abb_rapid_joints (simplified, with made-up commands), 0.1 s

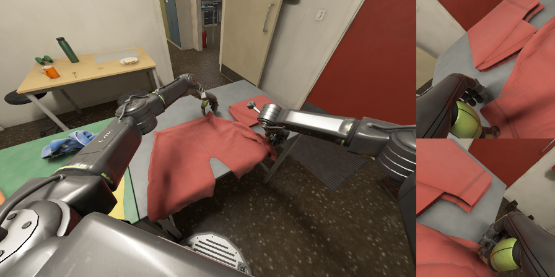R joints 92 17 -108 79 -121 83 -69, 596 -113 846, 1 1 -100, 75 -66 0, 0, tips 16 44 122, 21 57 125, 4 55 124, -13 53 122, -28 54 109. L joints 79 22 -75 33 96 -55 -36, 705 214 850, 0 0 -100, -78 62 0, 50, tips 15 -14 125, 21 -79 126, 4 -79 125, -13 -80 122, -27 -82 109. Torso joints 363. Base. Head 18 48. Camera 100 25 1330, 63 21 -74, 31 -95 0
T_ROB_R: MoveAbsJ [92.2,16.9,-108.5,79.2,-121.1,83.1,-69.5], v10, fine, tool0;
T_ROB_R: g_MoveTo 0.0;
T_ROB_R: Set_thumb [15.9,44.3,122.1];
T_ROB_R: Set_index [20.7,57.4,124.9];
T_ROB_R: Set_middle [4.0,55.3,124.3];
T_ROB_R: Set_ring [-12.7,52.7,121.8];
T_ROB_R: Set_little [-27.7,54.0,109.2];
T_ROB_L: MoveAbsJ [78.7,22.2,-74.7,33.0,95.8,-55.0,-35.7], v10, fine, tool0;
T_ROB_L: g_MoveTo 50.0;
T_ROB_L: Set_thumb [14.7,-14.2,124.8];
T_ROB_L: Set_index [21.0,-79.2,125.5];
T_ROB_L: Set_middle [3.8,-79.4,125.2];
T_ROB_L: Set_ring [-12.6,-79.9,121.6];
T_ROB_L: Set_little [-27.2,-81.9,109.4];
Set_torso [362.9];
Set_base [0.0,0.0,0.0];
Set_head [18.0,47.9];

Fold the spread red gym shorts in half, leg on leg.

T_ROB_R: MoveAbsJ [92.1,16.8,-108.5,79.2,-121.2,83.1,-69.4], v10, fine, tool0;
T_ROB_R: Set_thumb [17.7,59.7,115.2];
T_ROB_R: Set_index [20.1,46.4,120.8];
T_ROB_R: Set_middle [4.3,50.6,122.1];
T_ROB_R: Set_ring [-12.7,52.6,121.8];
T_ROB_R: Set_little [-27.6,53.9,109.2];
T_ROB_L: MoveAbsJ [81.0,28.6,-80.5,46.9,94.4,-53.1,-23.0], v600, fine, tool0;
T_ROB_L: g_MoveTo 43.7;
T_ROB_L: Set_thumb [15.7,-21.2,123.8];
T_ROB_L: Set_index [21.0,-75.2,125.5];
T_ROB_L: Set_middle [3.8,-77.4,125.2];
T_ROB_L: Set_ring [-12.6,-73.9,121.6];
T_ROB_L: Set_little [-27.2,-75.9,109.4];
Set_torso [363.9];
Set_base [0.1,-0.1,0.0];
